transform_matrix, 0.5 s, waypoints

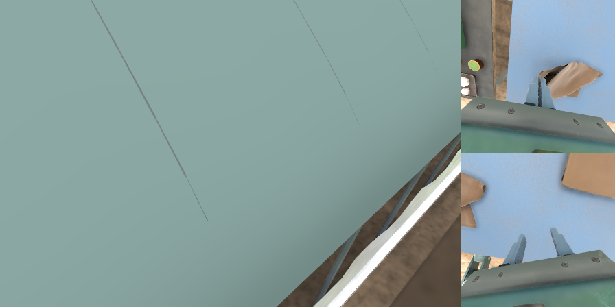R 495 -245 189, 0 0 -100, 42 -91 0, 50. L 567 297 255, 1 -1 -100, -1 -100 1, 3. Base. Camera 1344 -1074 1065, -57 49 -66, 64 77 2
right matrix: 0.909 0.418 0.002 0.495 0.418 -0.909 -0.001 -0.245 0.002 0.001 -1.000 0.189; gripper: 0.050
left matrix: 1.000 -0.007 0.006 0.567 -0.007 -1.000 -0.005 0.297 0.006 0.005 -1.000 0.255; gripper: 0.003
base: 0.000 0.000 0.000

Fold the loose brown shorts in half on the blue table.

right matrix: 0.909 0.418 0.002 0.494 0.418 -0.909 -0.001 -0.246 0.002 0.002 -1.000 0.189
left matrix: 1.000 -0.019 0.002 0.567 -0.019 -1.000 -0.002 0.305 0.002 0.002 -1.000 0.255; gripper: 0.000
